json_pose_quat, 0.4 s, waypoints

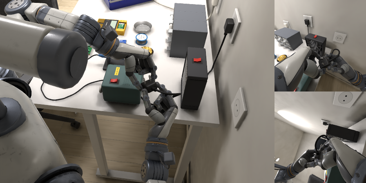R 389 8 907, 5 88 48, 100 -7 1, 16, tips 16 26 124, 14 70 125, 6 45 63, -10 43 56, -22 42 51. L 394 38 908, -3 -59 -80, -100 3 1, 17, tips 15 -23 124, 16 -67 125, 6 -44 70, -10 -40 62, -21 -40 56. Camera 87 -321 1411, 40 52 -75, 80 -61 0
{"right": {"position": [0.389, 0.008, 0.907], "rotation": [0.585, -0.372, -0.353, -0.629], "gripper": 0.016, "thumb": [0.016, 0.026, 0.124], "index": [0.014, 0.070, 0.125], "middle": [0.006, 0.045, 0.063], "ring": [-0.010, 0.043, 0.056], "little": [-0.022, 0.042, 0.051]}, "left": {"position": [0.394, 0.038, 0.908], "rotation": [0.228, 0.661, -0.682, 0.214], "gripper": 0.017, "thumb": [0.015, -0.023, 0.124], "index": [0.016, -0.067, 0.125], "middle": [0.006, -0.044, 0.070], "ring": [-0.010, -0.040, 0.062], "little": [-0.021, -0.040, 0.056]}}

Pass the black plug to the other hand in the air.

{"right": {"position": [0.389, 0.008, 0.908], "rotation": [0.582, -0.378, -0.354, -0.627], "gripper": 0.022, "thumb": [0.015, 0.018, 0.124], "index": [0.015, 0.076, 0.125], "middle": [0.006, 0.043, 0.070], "ring": [-0.010, 0.040, 0.064], "little": [-0.021, 0.039, 0.056]}, "left": {"rotation": [0.232, 0.661, -0.680, 0.215], "gripper": 0.003, "thumb": [0.019, -0.063, 0.107], "index": [0.022, -0.029, 0.106], "middle": [0.006, -0.044, 0.065], "ring": [-0.010, -0.041, 0.058], "little": [-0.021, -0.040, 0.053]}}
